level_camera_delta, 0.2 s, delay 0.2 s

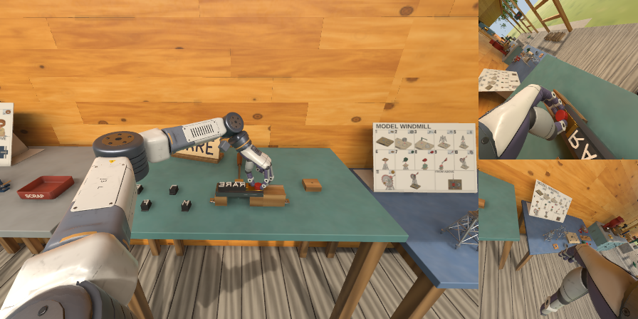R 475 150 135, 0 100 0, 67 0 74, 96, tips 15 -12 123, 21 106 124, 4 106 125, -13 107 122, -28 104 102. L 64 405 580, 0 100 0, -95 0 30, 17, tips 16 -31 124, 23 -63 125, 6 -63 125, -11 -43 56, -22 -41 51. Head 42 28. Camera 482, 0 47 88, 100 0 0

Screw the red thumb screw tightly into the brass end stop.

R500500500 L500499500499596501485t502472489i498515495m499514494r500500500l500500500
